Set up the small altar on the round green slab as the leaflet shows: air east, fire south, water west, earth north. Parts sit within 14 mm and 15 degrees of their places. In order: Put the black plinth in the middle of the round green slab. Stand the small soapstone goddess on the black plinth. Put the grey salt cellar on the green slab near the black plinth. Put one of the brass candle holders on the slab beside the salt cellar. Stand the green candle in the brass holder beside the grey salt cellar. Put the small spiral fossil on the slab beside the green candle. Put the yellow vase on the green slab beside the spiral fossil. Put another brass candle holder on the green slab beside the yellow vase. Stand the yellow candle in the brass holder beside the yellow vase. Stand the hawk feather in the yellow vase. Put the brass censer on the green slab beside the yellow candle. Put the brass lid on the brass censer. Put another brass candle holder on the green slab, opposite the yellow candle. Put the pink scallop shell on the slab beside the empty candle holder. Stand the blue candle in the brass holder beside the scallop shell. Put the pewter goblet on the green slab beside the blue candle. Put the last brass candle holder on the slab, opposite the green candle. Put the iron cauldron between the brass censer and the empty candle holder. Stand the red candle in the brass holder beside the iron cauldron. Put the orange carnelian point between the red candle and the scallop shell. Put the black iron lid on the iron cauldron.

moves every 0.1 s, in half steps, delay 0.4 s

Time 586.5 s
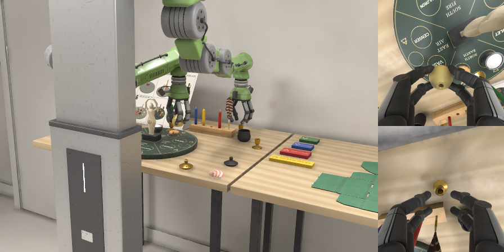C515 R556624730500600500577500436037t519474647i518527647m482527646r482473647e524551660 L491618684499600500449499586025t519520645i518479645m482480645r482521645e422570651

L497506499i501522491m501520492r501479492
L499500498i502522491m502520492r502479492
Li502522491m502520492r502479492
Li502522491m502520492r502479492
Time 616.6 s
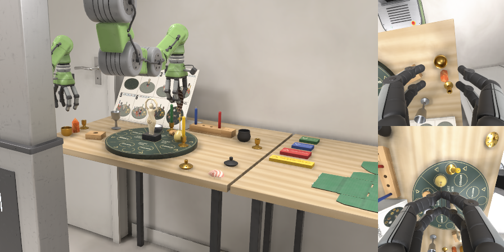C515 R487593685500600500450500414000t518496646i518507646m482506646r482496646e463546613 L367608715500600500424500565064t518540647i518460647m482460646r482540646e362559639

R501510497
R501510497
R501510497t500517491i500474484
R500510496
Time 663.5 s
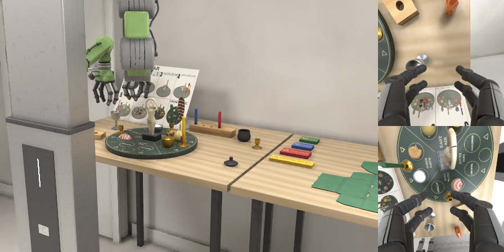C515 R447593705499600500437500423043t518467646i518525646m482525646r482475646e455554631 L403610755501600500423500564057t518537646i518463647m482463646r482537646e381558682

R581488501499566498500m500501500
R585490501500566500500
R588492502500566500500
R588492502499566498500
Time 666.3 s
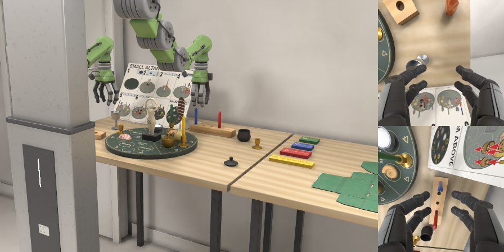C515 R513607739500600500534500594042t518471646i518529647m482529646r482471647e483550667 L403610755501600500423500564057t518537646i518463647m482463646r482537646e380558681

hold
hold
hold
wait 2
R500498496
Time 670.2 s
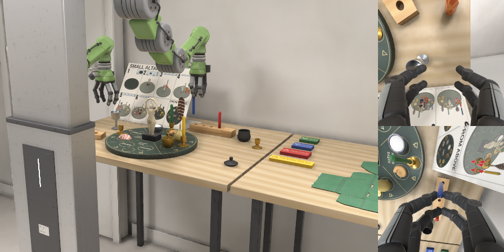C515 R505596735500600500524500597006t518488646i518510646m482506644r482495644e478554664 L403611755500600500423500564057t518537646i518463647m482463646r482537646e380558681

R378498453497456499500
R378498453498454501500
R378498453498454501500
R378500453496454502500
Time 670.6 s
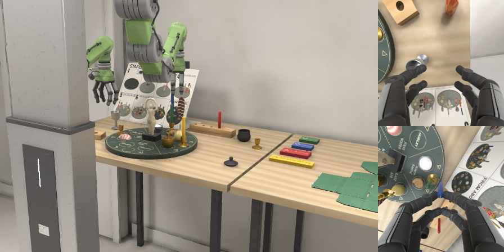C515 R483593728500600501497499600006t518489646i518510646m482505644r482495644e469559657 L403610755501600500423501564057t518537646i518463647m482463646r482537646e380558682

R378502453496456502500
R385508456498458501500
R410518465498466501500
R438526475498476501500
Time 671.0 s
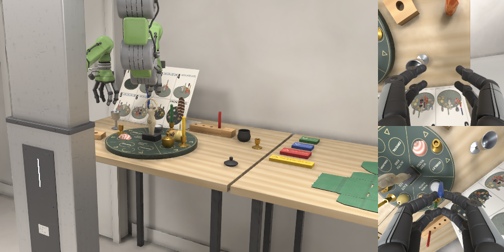C515 R458593718501600501465499594006t518489646i518510646m482505644r482495644e458559646 L403610755501600500423501564057t518537646i518463647m482463646r482537646e381558682

R470534487499488503500t500513494i500480490m500486493r500514493
R492536493t500508497i500487495m500493497r500507497
R501522497t500506497i500490496m500496498r500505498
Re505464484
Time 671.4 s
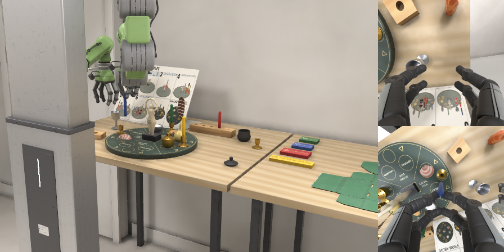C515 R435594710501600500439500580006t518489646i518510646m482505644r482495644e450560639 L403610755501600500423500564057t518537646i518463647m482463646r482537646e381558682

Rt500507497
R500500496
hold
hold
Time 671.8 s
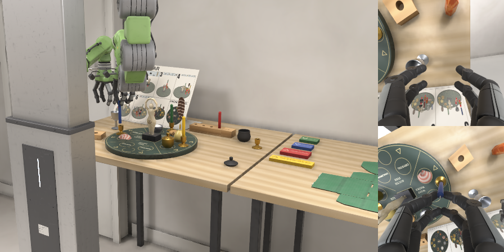C515 R431601709500600500435500576007t518488646i518511646m482506644r482494644e449564638 L403611755501600500423500564057t518537646i518463647m482463646r482537646e381558682

hold
hold
hold
R504498500
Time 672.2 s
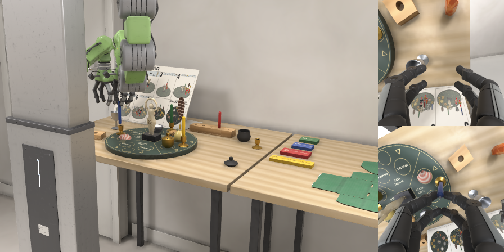C515 R431601708500600500435500576007t518488646i518511646m482507644r482494644e449565638 L403610755501600500423500564057t518537646i518463647m482463646r482537646e381558682

R507498501
hold
R504500498
R503504496
R501508497
R501510497e502502499
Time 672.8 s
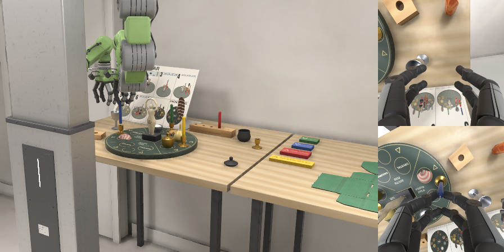C515 R431601709500600500435500576007t518488646i518511646m482507644r482494644e449564638 L403610755501600500423500564057t518537646i518463647m482463646r482537646e381558682

R501510497e502500499
R501510497e502504499
R501510497e501506497
R501510497e501504497
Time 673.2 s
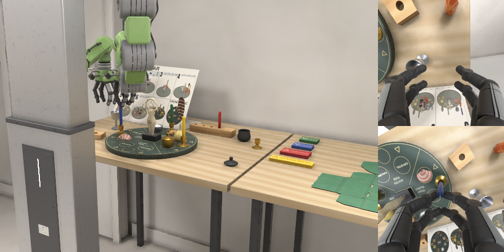C515 R432603709500600500435500576007t518488646i518511646m482507644r482494644e449565638 L403610755501600500423500564057t518537646i518463647m482463646r482537646e381558682

R501510497
R501510497
R501510497
R501508497
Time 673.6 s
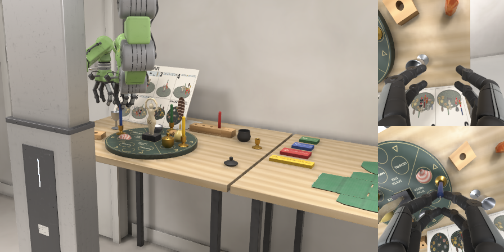C515 R432605709500600500435500576007t518488646i518511646m482507644r482494644e450566637 L403610755501600500423500564057t518537646i518463647m482463646r482537646e381558682

R501504497
hold
hold
Rt500505498i500493497m500496498r500503498
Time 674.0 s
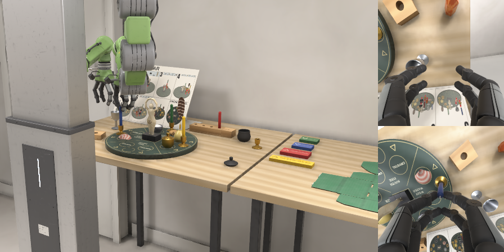C515 R432608709500600500435500576007t518488646i518511646m482507644r482494644e450567637 L403610755501600500423500564057t518537646i518463647m482463646r482537646e381558682

R501502497t500501500i500498500m500499500r500501500 L501496497
Rt500499500i500501500m500501500r500499500
Rt500498500i500501500m500502500r500499500 L503500496
R501498497t500498500i500502500m500502500r500498500 L515502485
R501490497t500497500i500503500m500503500r500497500 L529500473
R500470496t500493500i500508500m500509501r500490501 L547502456
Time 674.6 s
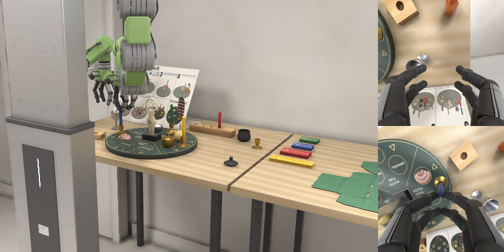C515 R432608709499600500435500576008t518487646i518512646m482507644r482494644e450567637 L403610755501600500423500564057t518537646i518463647m482463646r482537646e381558682

R501450497t500488500i500513500m500515501r500484501 L557506446
R501430497t500484501i500517501m500520502r500479502 L547510453
R505420497t500483500i500518500m500521501r500479501 L529512470
R531434499t500489500i500513500m500515501r500485501 L513510486498500501500
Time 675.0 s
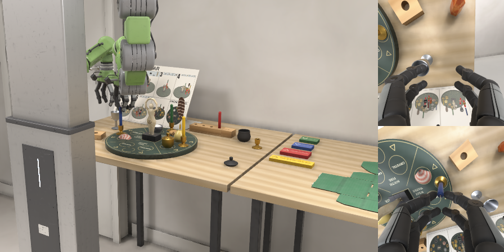C515 R432607709500600500435500576014t518484646i518514646m482510644r482491644e450567637 L407611752500600500423500564057t518537646i518463647m482463646r482537646e381558680

R564460501 L506504494
R598486501r500496500 L502500499500500500500
R622502502
R632514500m500501500 L501498497
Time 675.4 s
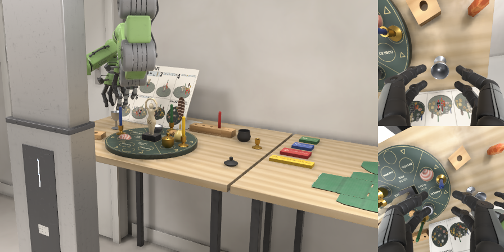C515 R434591709499600500435499576056t518463646i518535647m482534646r482466646e450557639 L416613743500600500423500564057t518537646i518463647m482463646r482537646e382559675

R632520499
R631522497501500497500
R631524497
R629524493
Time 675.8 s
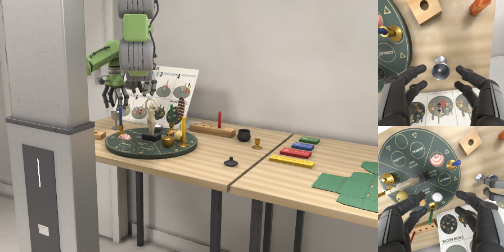C515 R458591710499600500435499576059t518462646i518537646m482537647r482462647e458555637 L416614744500600500423500564057t518537646i518463647m482463646r482537646e382559675

R630526488
R629526482
R629524477
R628524471
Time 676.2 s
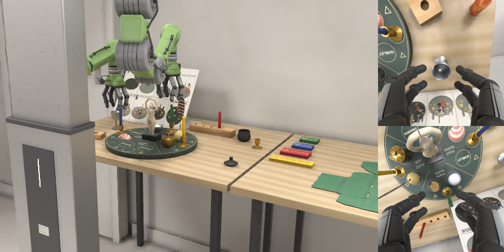C515 R482595709499600500435500576059t518462646i518538646m482538647r482462647e465557638 L416613744500600500423500564057t518537646i518463647m482463646r482537646e382559675

R625524466
R623524462
R623524458
R623524453
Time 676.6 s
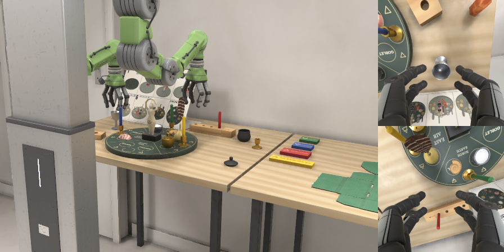C515 R514601705499600500435500576059t518462646i518538646m482538647r482462647e477558640 L416613744500600500423500564057t518537646i518463647m482463646r482537646e382559675

R621526450
R618528449
R614532451
R607544455
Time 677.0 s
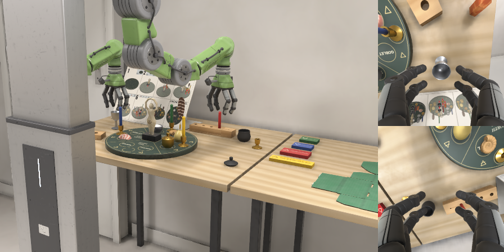C515 R537606697499600500435499576059t518462646i518538646m482538647r482462647e486558640 L416613744500600500423500564057t518537646i518463647m482463646r482537646e382559675

R594554460
R561552474
R528542489
R508524498
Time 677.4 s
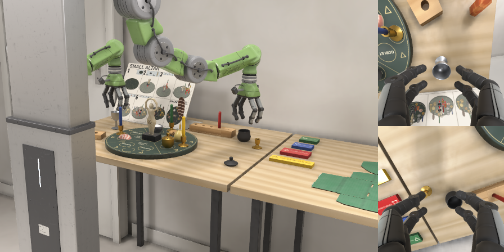C515 R564615686499600500435499576059t518462646i518538646m482538647r482462647e504554639 L416613743500600500423500564057t518537646i518463647m482463646r482537646e382559675

hold
hold
hold
hold
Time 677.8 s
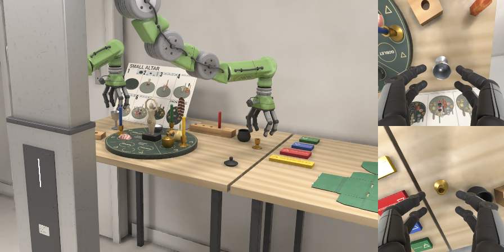C515 R574624682499600500435499576059t518462646i518538646m482538647r482462647e510551639 L416613743500600500423500564057t518537646i518463647m482463646r482537646e382559674

hold
R497500499
R496500500
R496498500
hold
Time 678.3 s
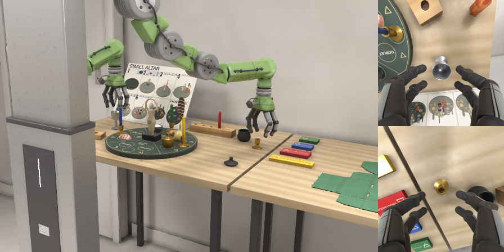C515 R574624682500600500435500576059t518462646i518538646m482538647r482462647e510552639 L416613743500600500423500564057t518537646i518463647m482463646r482537646e382559675

hold
hold
L497522499t500495500i500506500m500505500r500494500
L497544499t500489500i500511500m500511500r500489500
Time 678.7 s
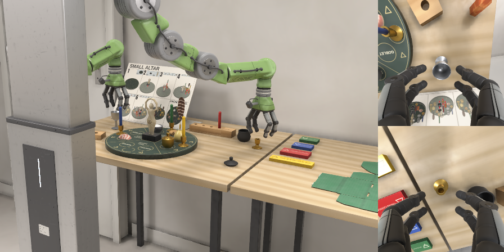C515 R573624682500600500435500576059t518462646i518538646m482538647r482462647e510552639 L416613743500600500423500564057t518537646i518463647m482463646r482537646e382559675

L497552499t500488500i500512500m500512500r500488500
L499544498t500488500i500512500m500512500r500488500
L499526498t500488500i500513500m500512500r500488500
Lt500497500i500513500m500511500r500488500
L497498499t500499499i500503499m500502499r500498499
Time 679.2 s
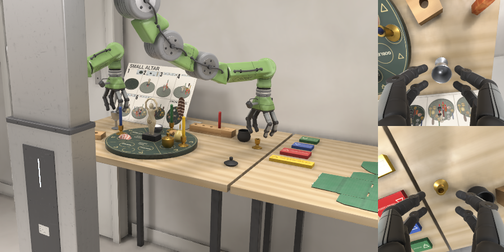C515 R573624682500600500435500576059t518462646i518538646m482538647r482462647e510552639 L416619743500600499423500564043t518529646i518470647m482470646r482530647e382562675

Lt500494497i500508495m500508496r500492496
Lt500489495i500513493m500512494r500486493
Lt500490496m500512495r500486494
Lr500487495
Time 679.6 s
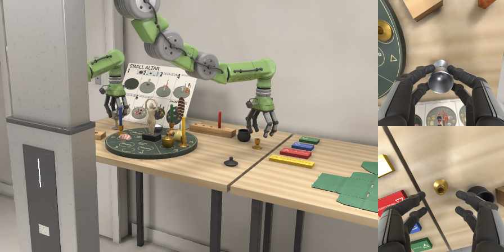C515 R573624682500600500435500576059t518462646i518538646m482538647r482462647e510552639 L416624744500600500423500564022t518519647i518481648m482480647r482519647e382563674

Lt500492498
L499496498
L499482498
L500468496
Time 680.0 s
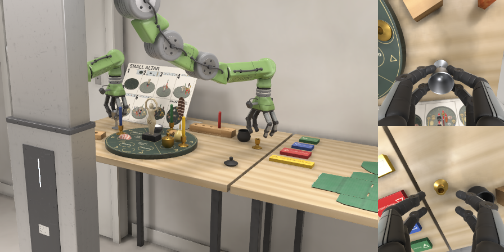C515 R573624682500600500435500576059t518462646i518538646m482538647r482462647e510552639 L416624744500600500423500564018t519517645i518483645m482482645r482518645e382563674

L513464482
L529468461t499492497i500513495m500513496r500486495
L551474435t499490496i500516494m500515495r500484494
L566478416t499489496i500518493m500517494r500482493
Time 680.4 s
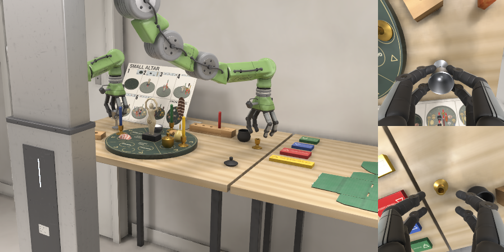C515 R573624682500600500435500576059t518462646i518538646m482538647r482462647e510552639 L416623743500600500423500564018t519517645i518483645m482482645r482518645e382563674

L573482405t500488495i500519492m500518493r500481492
L576484406
L570490411
L561498423
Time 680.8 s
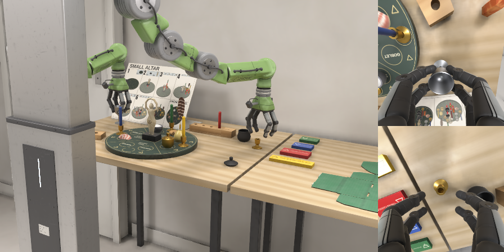C515 R573624682500600500435500576059t518462646i518538646m482538647r482462647e510552639 L423616736500600500423500564017t519517645i518483645m482483645r482518645e382560670

L538514449
L520526473
L506530490
L499526498
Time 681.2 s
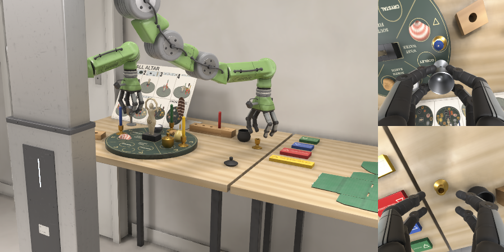C515 R573624682500600500435500576059t518462646i518538646m482538647r482462647e510552639 L440613715499600501423499564016t519516645i518484645m482483645r482518645e383558663

L497514499
hold
hold
hold
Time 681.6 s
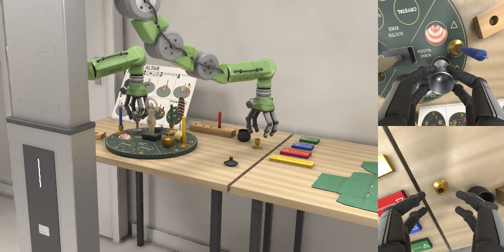C515 R573624682500600500435500576059t518462646i518538646m482538647r482462647e510552639 L444619709499600500423499564016t519516645i518484645m482483645r482518645e383560662

R497520499t500505500i500495500m500494500r500506500 L497500499t499494498i500509497m500509497r500490497
R496544500t500511500i500489500m500489500r500511500 Lt500500501i500501500m500501500r500499500
R495552498t500512500i500488500m500488500r500512500 Lt500501500i500499500m500499500r500501500
R497546499t500512500i500488500m500488500r500512500 Lt500501500i500499500m500499500r500501500
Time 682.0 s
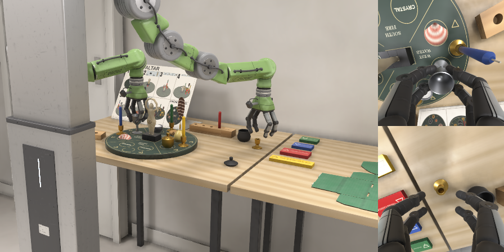C515 R573624682500600500435500576059t518462646i518538646m482538647r482462647e510552639 L444620709500600500423500564016t519516645i518484645m482483645r482518645e383560662

R497526499t500512500i500488500m500488500r500512500 L497498499t500502500i500498500m500498500r500501500
R497508499t500512500i500488500m500488500r500512500 L497492499t500502500i500498500m500498500r500502500
L497478499t499510500i500490500m500490500r500510500
Rt500505498i500492497m500492497r500508497 L497466499t499515500i500485500m500486500r500514500
